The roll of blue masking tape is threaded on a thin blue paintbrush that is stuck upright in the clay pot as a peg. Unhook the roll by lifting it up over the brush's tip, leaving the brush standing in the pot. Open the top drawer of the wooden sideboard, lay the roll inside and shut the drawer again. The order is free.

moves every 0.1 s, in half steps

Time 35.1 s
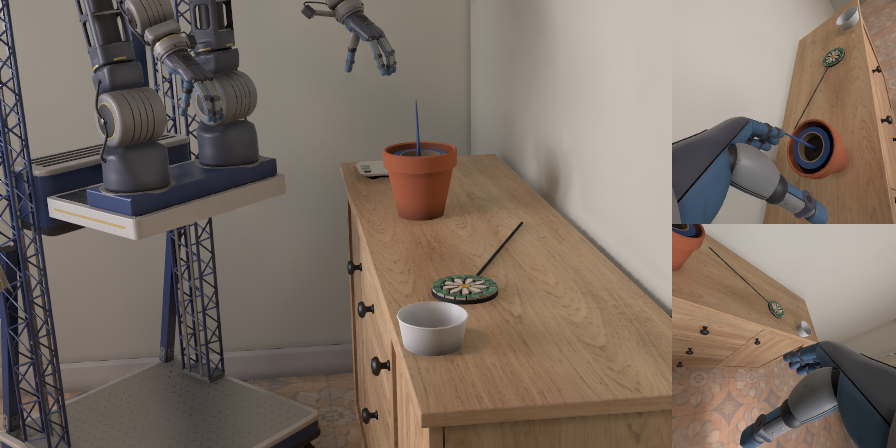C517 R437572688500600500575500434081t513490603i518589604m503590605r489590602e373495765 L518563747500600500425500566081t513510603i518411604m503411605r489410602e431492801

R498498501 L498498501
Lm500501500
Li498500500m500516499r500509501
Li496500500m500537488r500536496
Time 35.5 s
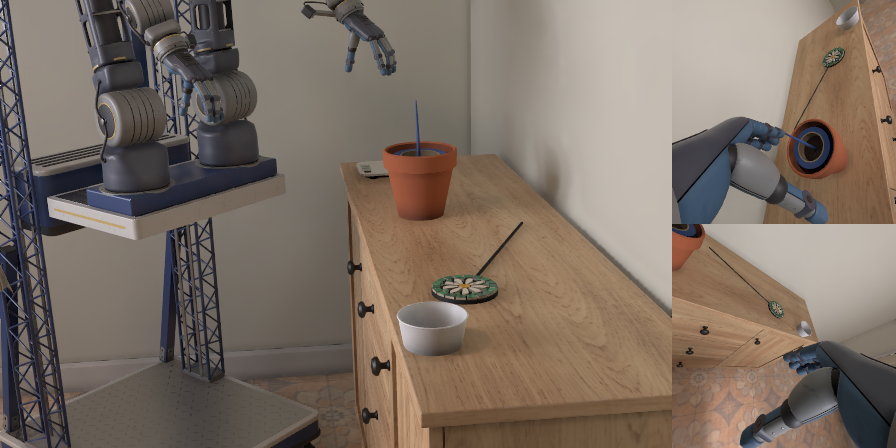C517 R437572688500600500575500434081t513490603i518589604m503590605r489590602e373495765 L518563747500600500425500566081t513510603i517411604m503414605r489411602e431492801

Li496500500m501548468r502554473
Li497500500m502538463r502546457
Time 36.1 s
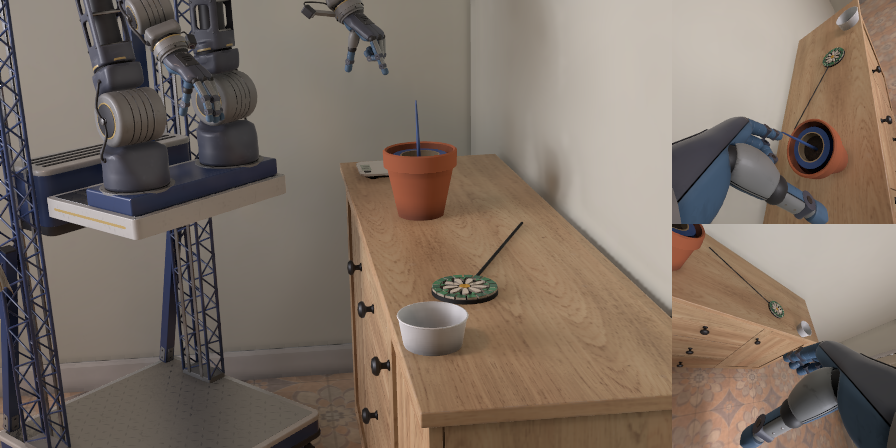C517 R437572688500600500575500434081t513490603i518589604m503590605r489590602e373495765 L518563747500600500425500566061t513511603i513411604m505464566r492467559e431492801

R503500498501504497500t500505501i500495501m500495500r500495500 L501502502t500489501i499511501
R513502490503510494500t500504501i500494501 L505508504499500503500t500488501i500513501
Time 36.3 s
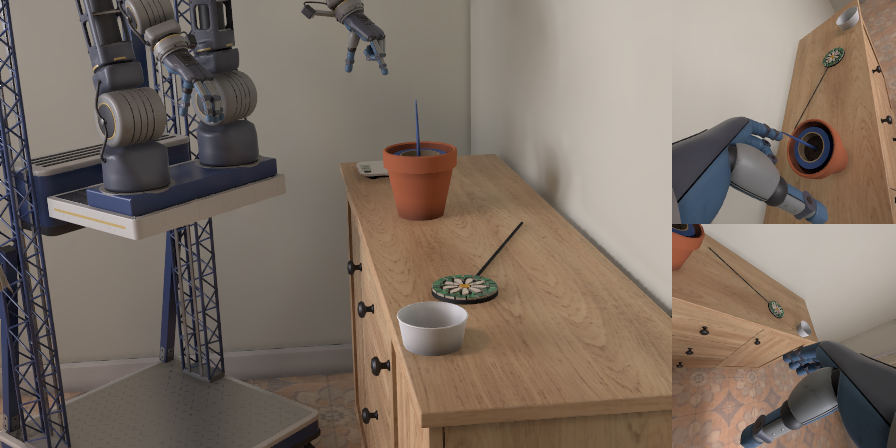C517 R437572688500600500575500434081t513490603i518588605m503589605r489589602e373495764 L518563747500600500425500566059t513510603i513412604m505464564r492467557e431492801

R525506483505518488500t500505501m500495500r500495500 L509516507500500507500t500485501i500515501
R536510474504526484500t500506501i500497501m500499500 L514524508499500510500t500487500i500513500
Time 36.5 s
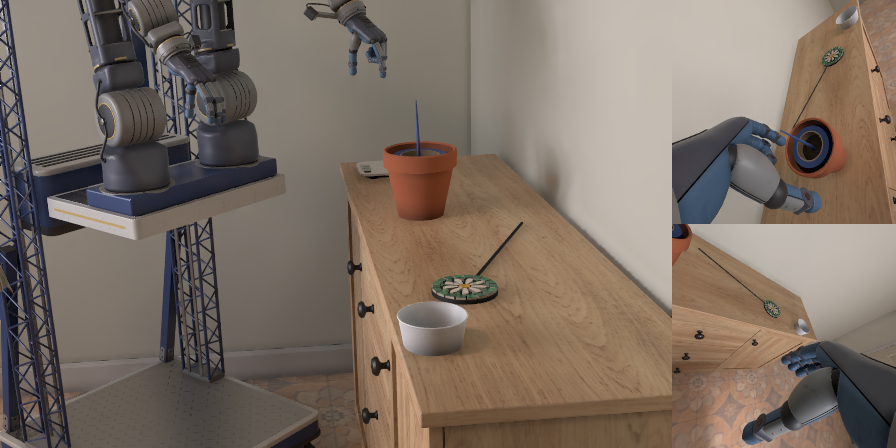C517 R440573686504600502570498429077t513494604i518583605m503585605r490585602e375494762 L519565748497600500425498566043t513499604i513424605m505463563r492466556e433491800

R544514469505530481500t500512502i500495501m500498500 L517526509499500510500t500487500i500513500
R550516466505530481500t500504501i500498500 L517528509499502510500t500487500i500512500
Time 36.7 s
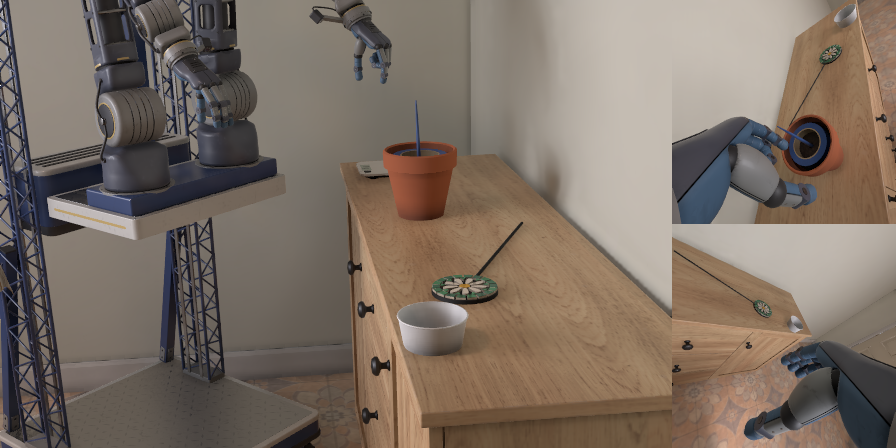C517 R445574682511599503562495421072t513498605i518582606m503584605r490584602e379493759 L521568748494600500425496566031t513491605i513432605m505463563r492466556e437491798

R552522467505530481500t500498499i500501499 L514528508500502512500t500489500i500507500
R556528469504528479500t500494499i500503499 L515528510500500512500t500492500i500505500
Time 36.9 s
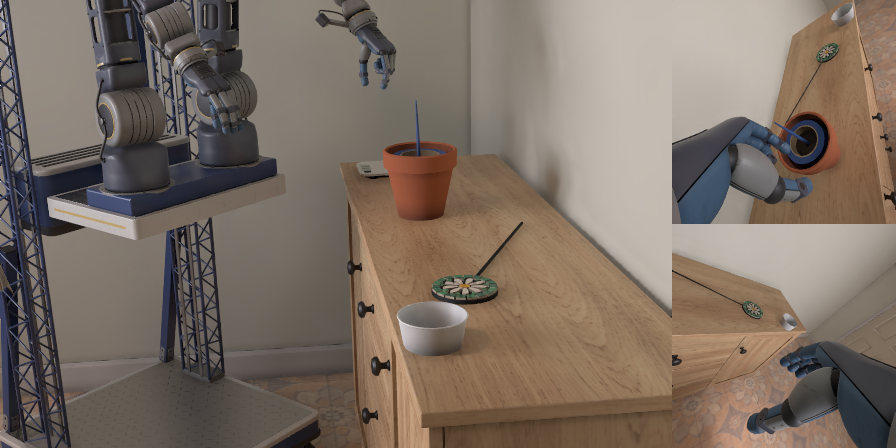C517 R451577679518598503552493415069t513501606i518580606m503583605r490584602e385492754 L522571749489599500426492567021t513484605i513438605m505463563r492466556e440491796

R562534471501528478500 L515528510499500510500t500498499i500506499
R564542471501530478500 L517526509499500510500t501483495i502522494m500500498r500500498
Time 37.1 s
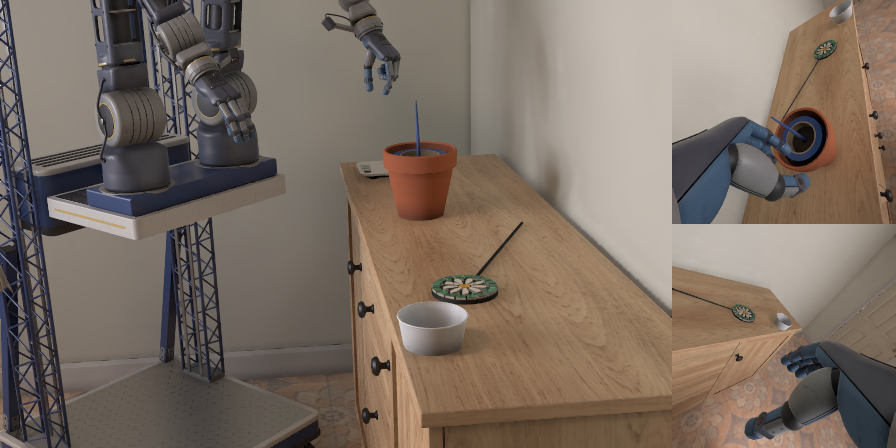C517 R458580675526596502543490410074t513497605i518582605m503583605r490584602e390491747 L524574750486599499426490567016t513481604i513440605m505463563r492466556e444492794

R566552475501530478500 L517526509499500510500t500493499i500507499m500500499r500500499
R569562480500528477500 L515528510500502512500t502480494i503516494m500500498r500500498
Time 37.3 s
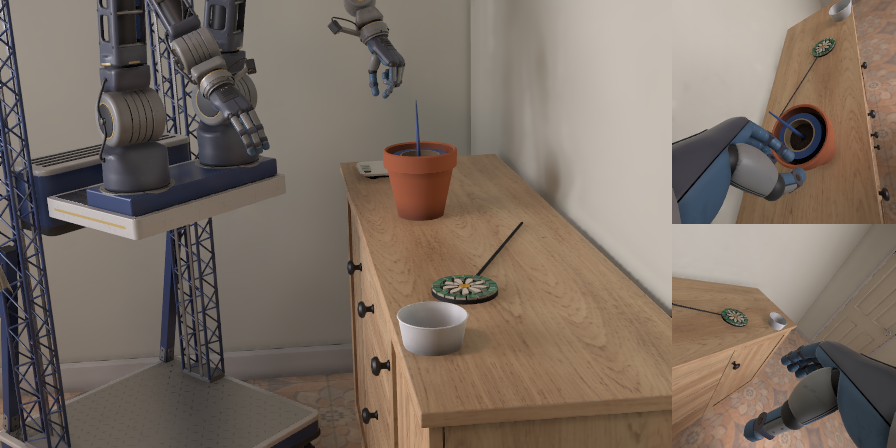C517 R466586672534594499531488406074t512496605i518582605m503583605r490584602e397492740 L526577751482598499427487567001t513472602i514453602m505463561r492466555e448492792

R571572486500524477500 L515528510500502512500t500507502i499489503m500500501r500500501
R567580491498522478500 L517528509499500510500
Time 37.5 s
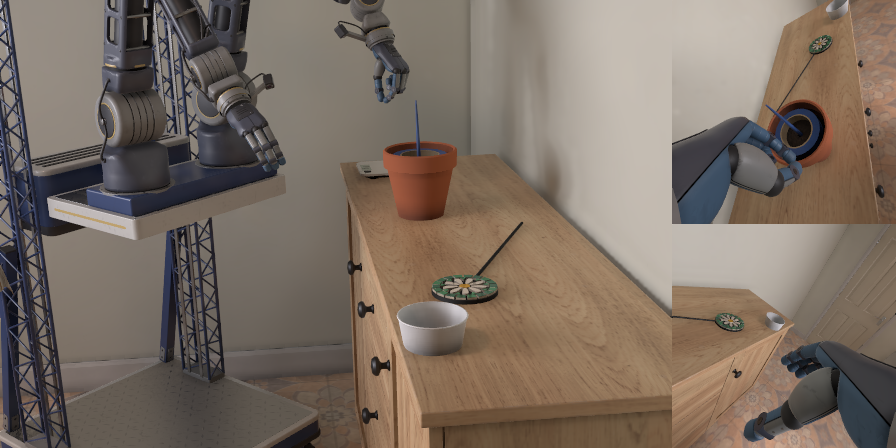C517 R474593670541591496522486403074t513496605i518582605m503583605r490584602e406494730 L528580752477597499428484568000t514467601i515455602m505463561r492466554e452493790

R559586498497520479500 L516528507499500510500
R550590503497518479500 L515528510498500513500
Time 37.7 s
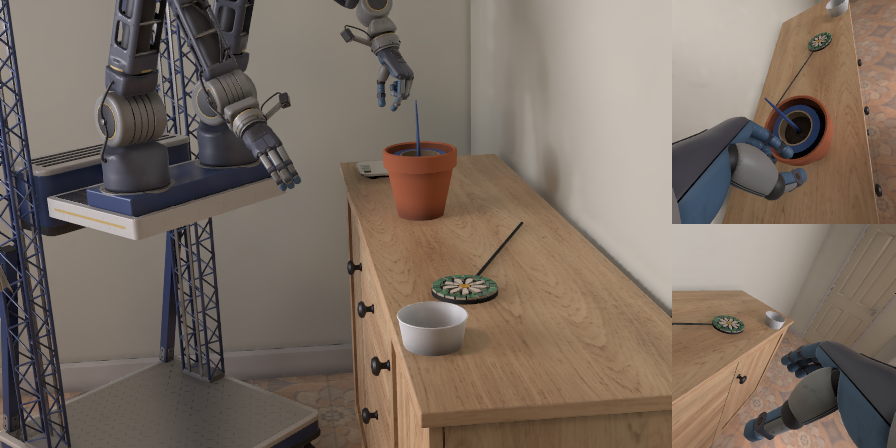C517 R479600670546588493515485402074t513496605i518582605m503583605r490584602e417498721 L529582752475597499428482567009t513475604i513445605m505463562r492466555e456494788

R545594509498516478500 L514524508499500510500
R538598513498516478500 L511520507500500507500
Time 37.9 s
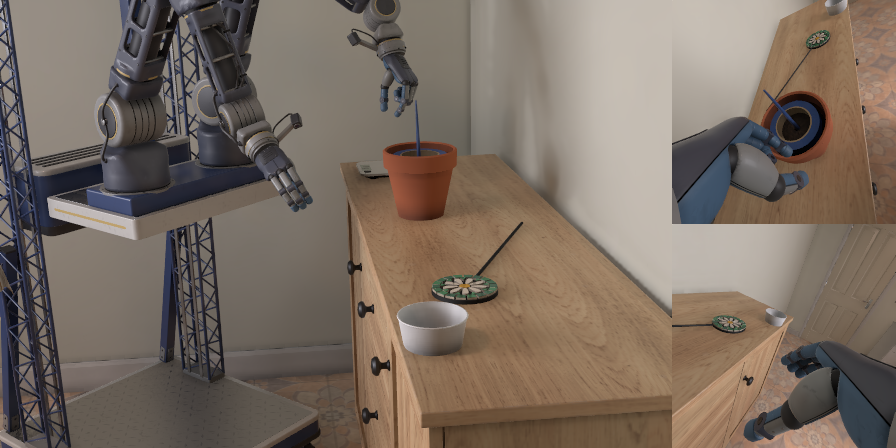C517 R486613670554583489506483402074t513496605i518582605m503583605r490584602e427505712 L531586753470595498429479568013t513479604i513443605m505463562r492466555e460495786

R527600519496514477500 L508514505499502505500
R519600524496512477500 L505510504499502505500t499501500
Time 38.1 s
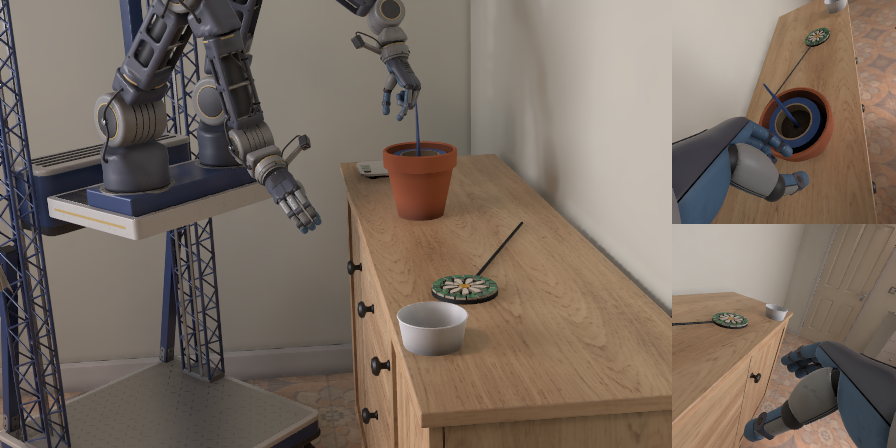C517 R489624672560579485499482402074t513496605i518582605m503583605r490584602e438516705 L532588754468595498430477568013t513479604i513443605m505463562r492466556e463496785

R507602528496510474500 L502506503
R499602533496508470500
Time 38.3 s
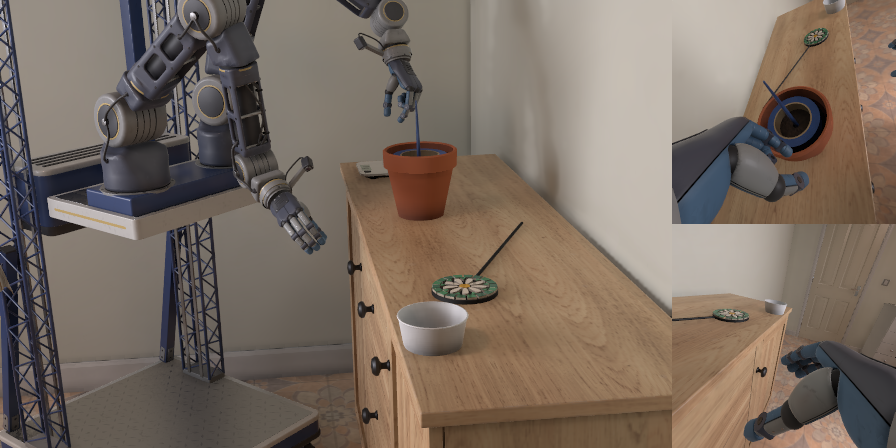C517 R491634675566573482494481402074t513496605i518582605m503583605r490584602e447528699 L533589754466594498431477568014t513479604i513443605m505463562r492466556e464496785

R490596534495504468500
R483586533496500465500
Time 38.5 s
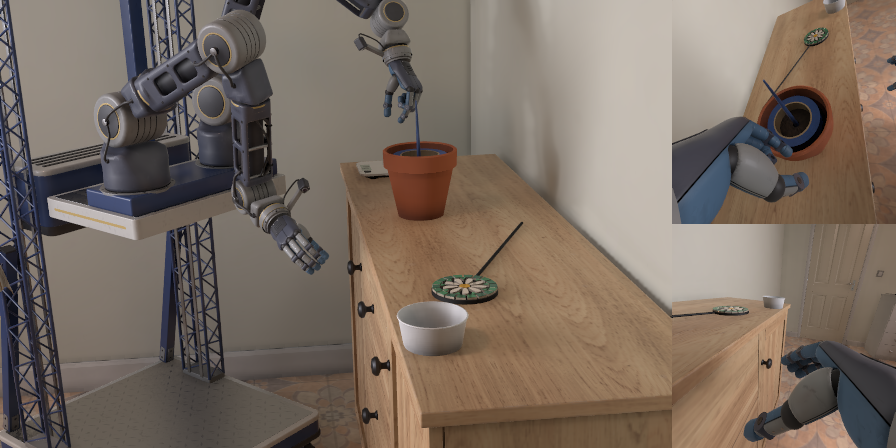C517 R490645678574564479490481402074t513496605i518582605m503583605r490584602e455544694 L533589754466594498431477568014t512480604i513443605m505463562r492466556e464496785

R481572530498496464500
R484558528500492465500
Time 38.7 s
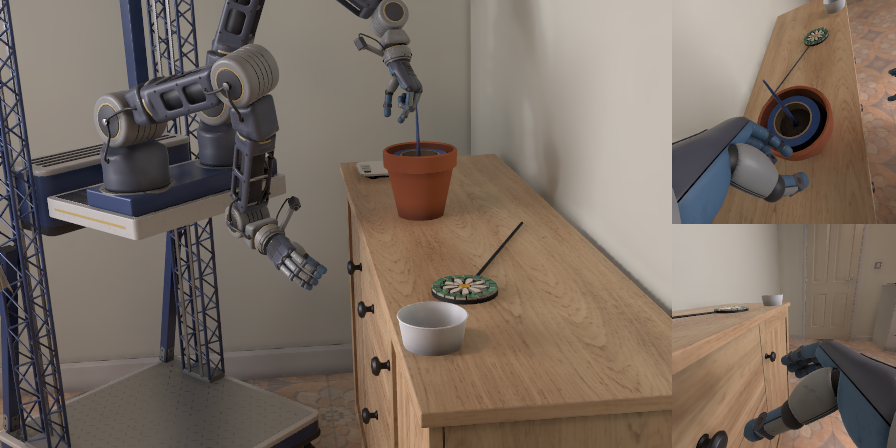C517 R489653682582554480488481402074t513496605i518582605m503583605r490584602e460559691 L533589754466594498431477568014t512480604i513443605m505463562r492466556e464496785

R491550524501488467500
R500546516501484467500
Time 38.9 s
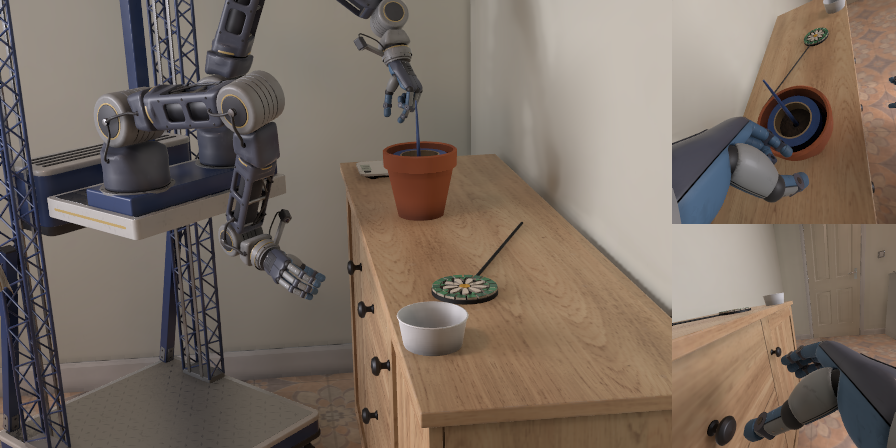C517 R488658684589544484490483402074t513496605i518582605m503583605r490584602e461570689 L532589754466594498431477568014t512480604i513443605m505463562r492466556e464496785

R510548513504482467500
R518552508505482469500
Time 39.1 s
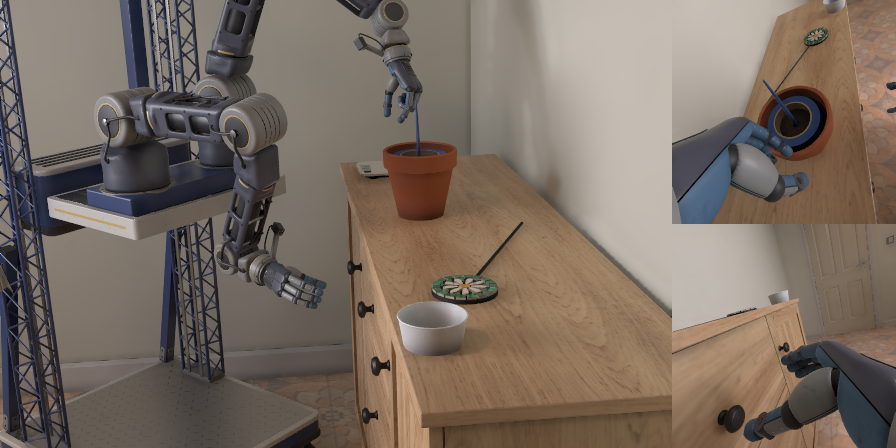C517 R489663686594533490495486401074t513496605i518582605m503583605r490584602e462580688 L532589754466594498431477568014t512480604i513443605m505463562r492466556e464496785

R523552503505482474500
R523548500507484480500
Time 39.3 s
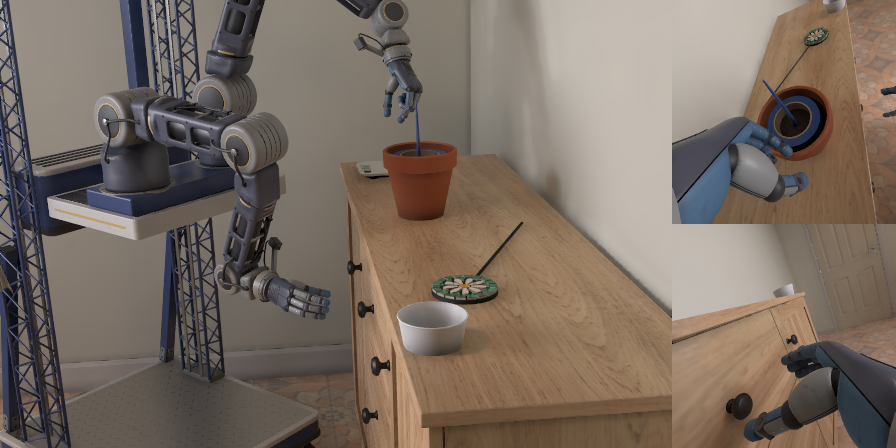C517 R492668686597523497500488401074t513496605i518582605m503583605r490584602e461589689 L532589754466594498431477568014t512480604i513443605m505463562r492466556e464496785

R519538500507488484500
R513526499505492488500
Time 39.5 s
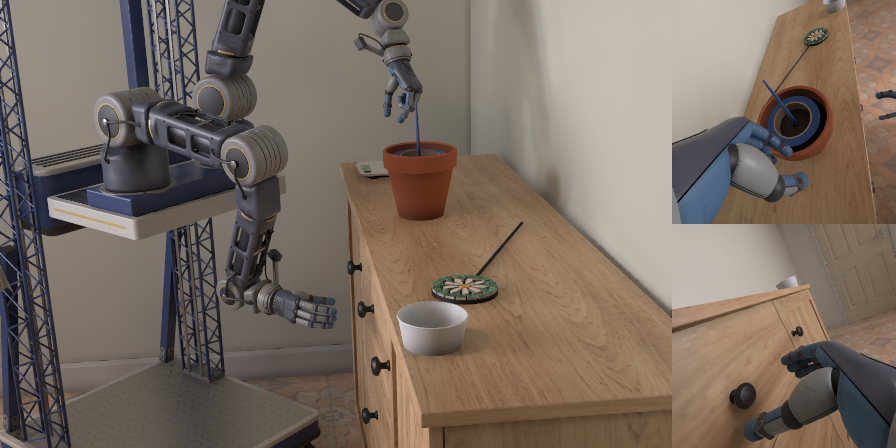C517 R494672687599517502504490401074t513496605i518582605m503583605r490584602e461594689 L532589754466594498431477568014t512480604i513443605m505463562r492466556e464496785

R507514500503494494500
hold
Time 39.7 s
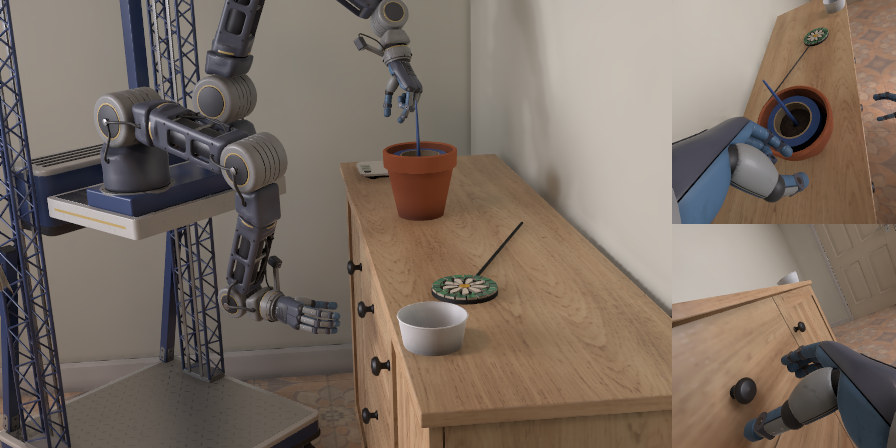C517 R495674686599514504506491401074t513496605i518582605m503583605r490584602e460597689 L532589754466594498431477568014t512480604i513443605m505463562r492466556e464496785

hold
R500498500
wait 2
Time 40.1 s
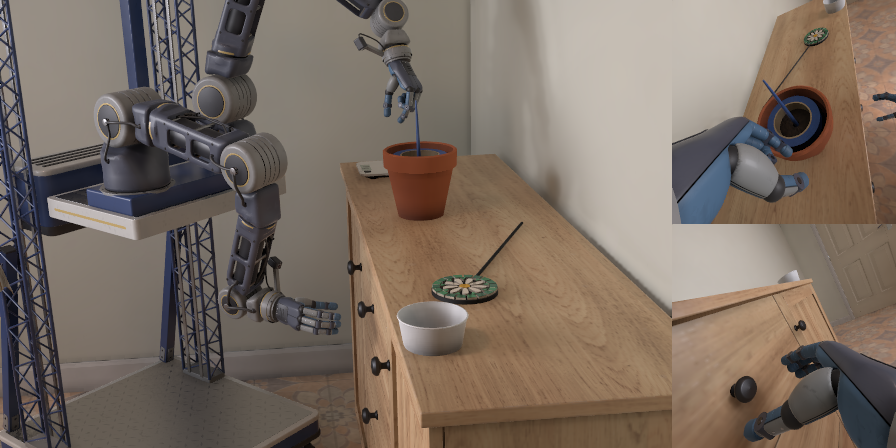C517 R495674687599514505507492401074t513496605i518582605m503583605r490584602e460597689 L532589754466594498431477568014t512480604i513443605m505463562r492466556e464496785

L497496502
hold
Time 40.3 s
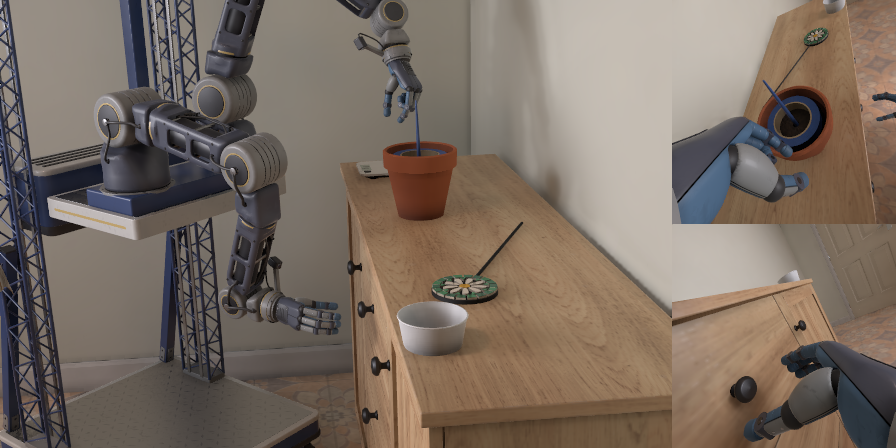C517 R495674687599514505506492401074t513496605i518582605m503583605r490584602e460597689 L532589754466594498431477568014t512480604i513443605m505463562r492466556e464496785

hold
R501498502i500499500m500499500r500499500 L501500497
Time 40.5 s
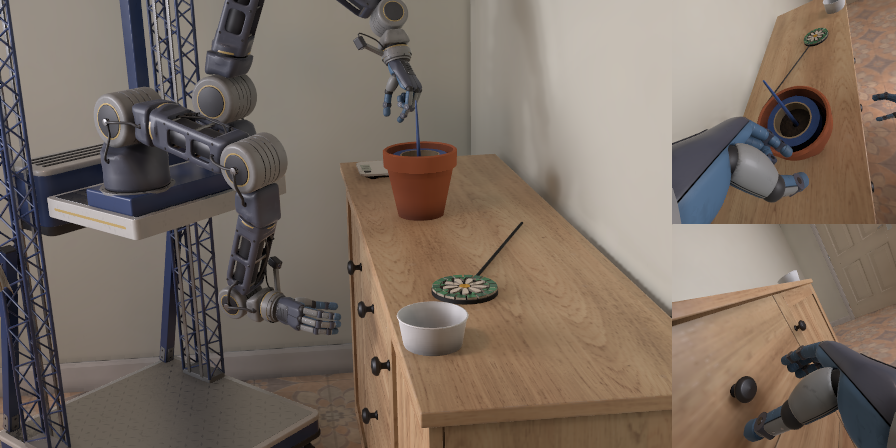C517 R495674687599514505506492401074t513496605i518582605m503583605r490584602e460597689 L532589754466594498431477568014t512480604i513443605m505463562r492466556e464496785

R514496501t500504500i500494500m500495500r500495500 L515510482
R532494502 L530522461
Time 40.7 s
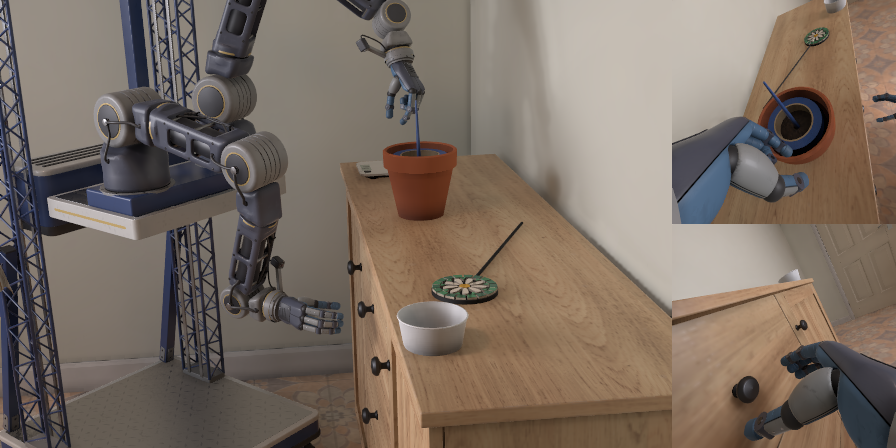C517 R498674687599514505506492401070t513498605i518579605m503581605r490581602e461596689 L535590751466594498431477568014t512480604i513443605m505463562r492466556e465497784

R548494502t500504500i500495500m500495500r500495500 L543530447
R556496504t500503500i500495500m500495500r500495500 L547534442
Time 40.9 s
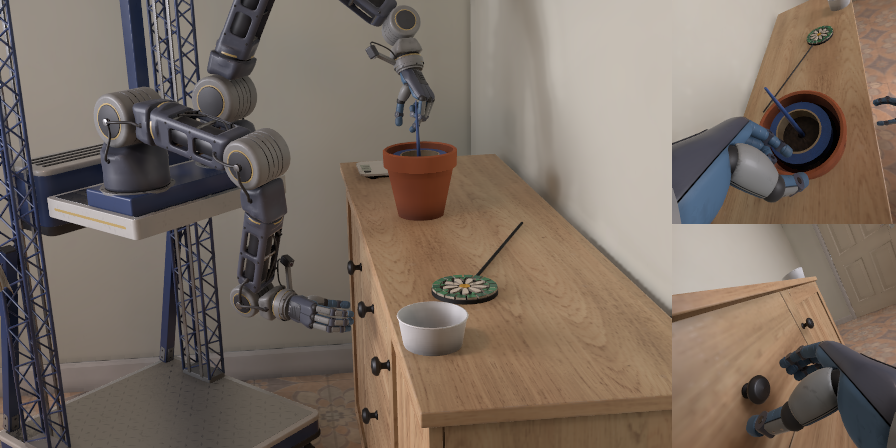C517 R503674687599514505507492401064t513500605i518576605m503578605r490578602e462595690 L540594745466594498431476568014t512480604i513443605m505463562r492466556e471500781

R550496503t500504500i500494500m500495500r500495500e516492519 L543538447
R540496504m500495500r500495500 L536540455
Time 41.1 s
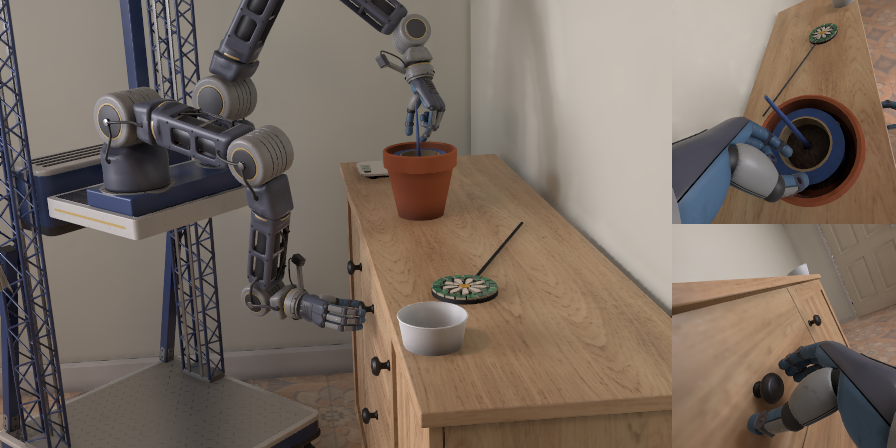C517 R509674687599514505507492401059t513502605i518572605m503575605r490575602e463594692 L544598740466594498431476568014t512480604i513443605m505463562r492466556e477503777

R527498503t500503500i500495500m500495500r500495500 L526536469
R515498503t500503500i500495500m500495500r500495500 L516530476
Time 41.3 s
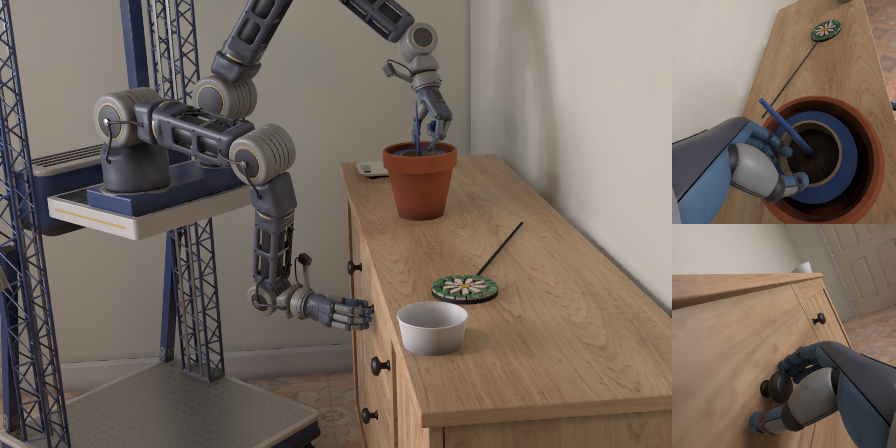C517 R511674687599514505506492401055t513503605i518570605m503572605r490572602e464594693 L547602737466594498431476568014t512480604i513443605m505463562r492466556e481506774

R507498500t500503500i500495500m500495500r500495500 L512518481
Rt500503500i500495500m500495500r500495500 L510510482
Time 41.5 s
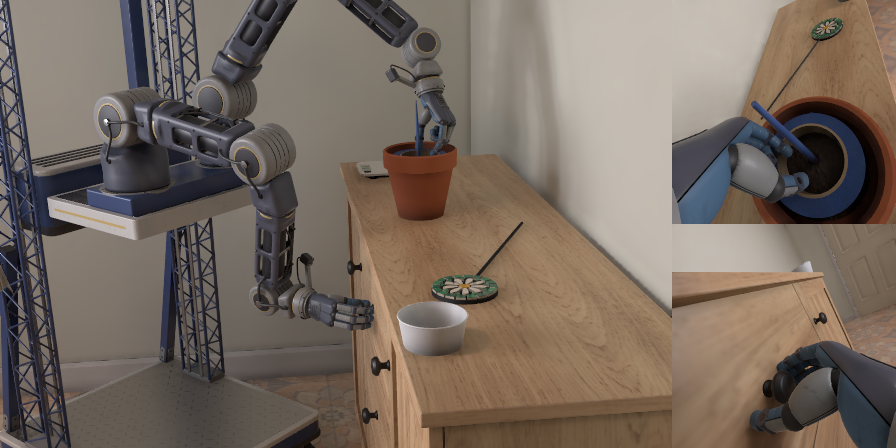C517 R512674687599514505506492401051t513505605i518568605m504570605r490570602e465594694 L548604735466594498431476568014t512480604i513443605m505463562r492466556e483508772

R498498501t500504500i500495500m500495500r500495500 L509502483
Ri500495500m500495500r500495500 L506498487
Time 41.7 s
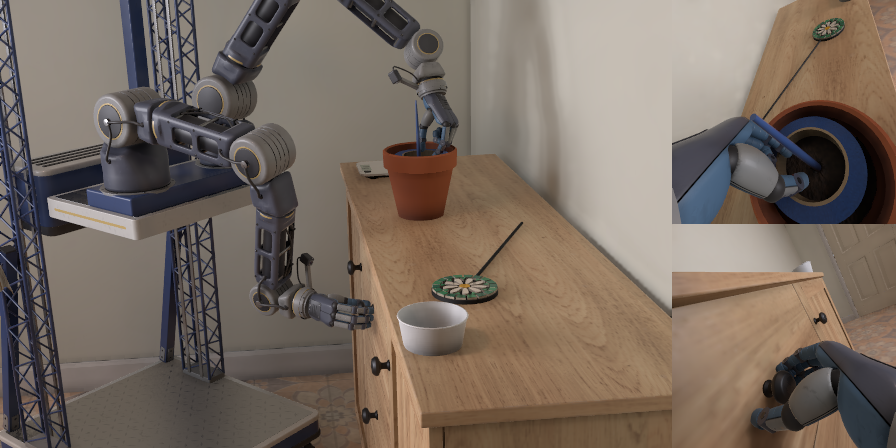C517 R512674687599514505507492401045t513507605i518564605m504566605r490566602e465594694 L549604733466594498431477568014t512480604i513443605m505463562r492466556e484509771

Rt500504500i500495500m500495500r500495500 Li499499500
Rt500504500i500495500m500495500r500495500 L498494504i499497500
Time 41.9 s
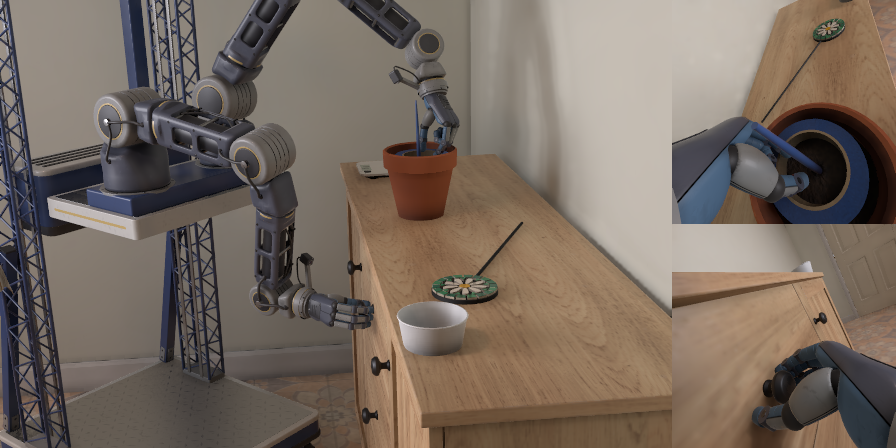C517 R512674688599514505507492401040t513509605i517561605m504563605r490563602e465594694 L549604732466594498431477568013t512480604i513444605m505463562r492466556e484509771

Rt500504500i500495500m500495500r500495500 L490488518
Rt500505500i500495500m500495500r500495500 L481482530
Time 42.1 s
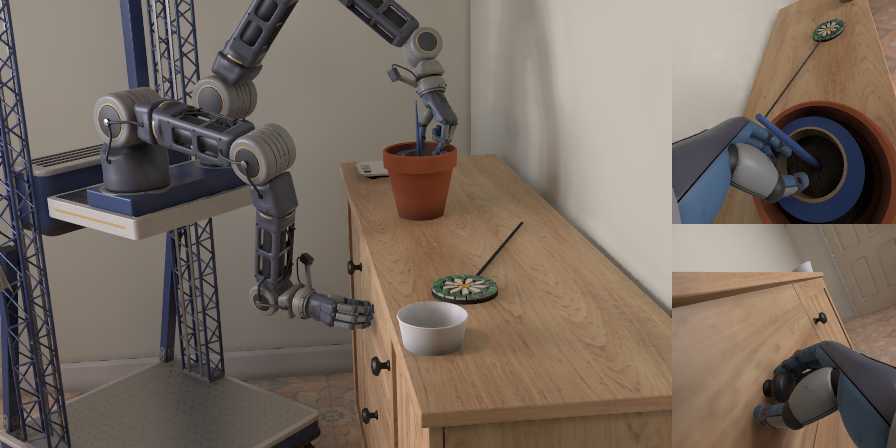C517 R512674688599514505507492401035t513511605i517558605m504560605r490560602e465594694 L548603734466594498431477568015t512480604i512441605m505463562r492466556e483509772

Rt500505500i500495500m500495500r500495500 L468480535i500500501
Rt500505500i500495500m500495500r500495500 L458484534i500501500
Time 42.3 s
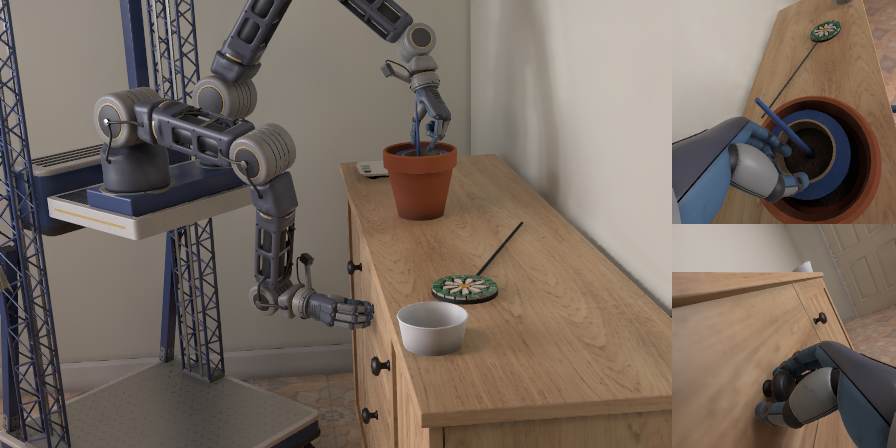C517 R512674687599514505506492401029t513514605i518556605m504557605r490557602e465594694 L545601738466594498431477568015t512480604i512441606m505463562r492466556e480506774

Rt500506500i501500500m500495500r500495500 L459492524i500501500
Rt500506500i500501500m500495500r500495500 L468498512
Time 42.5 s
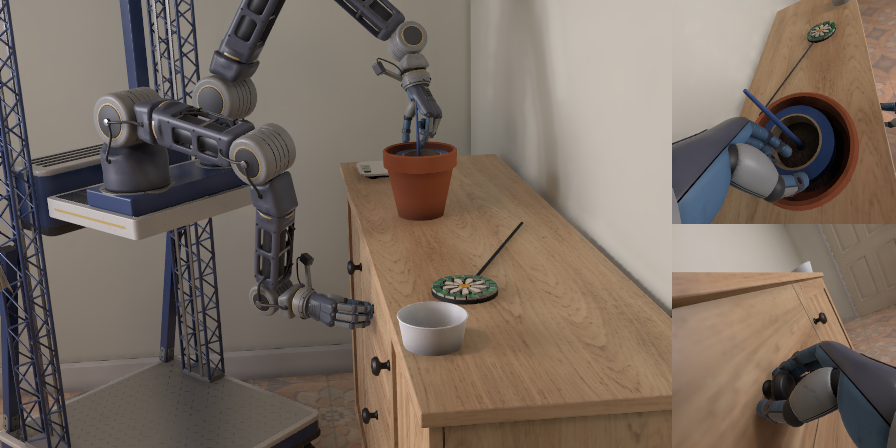C517 R512674687599514505506492401026t513516605i518555606m504555605r490555602e465594694 L541601740466594498431477568015t512480604i513442605m505463562r492466556e477503777

Rt500506500m500495500r500495500 L481504504
Rt500506500m500495500r500495500 L494506501
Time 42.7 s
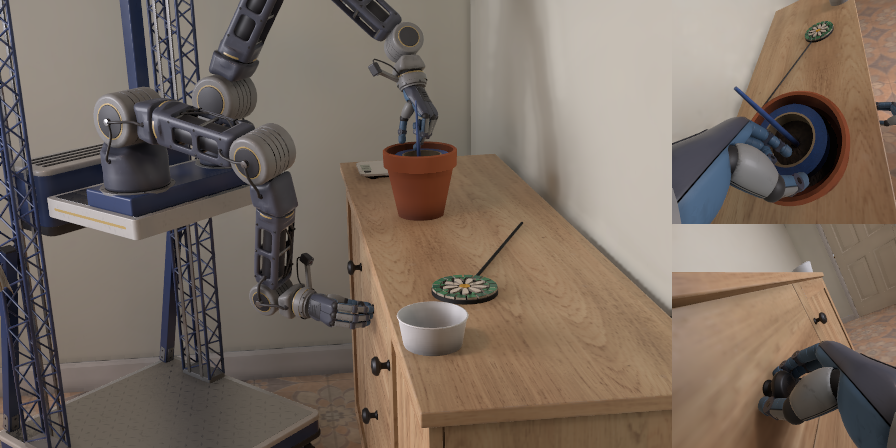C517 R512674687599514505507492401022t513520605i518557606m504552606r490551602e465594694 L539601740466594498431477568015t512480604i513442605m505463562r492466556e476503777

Rt500502500i500499500m500499500r500496500
Rt501517495i500490497m500495497
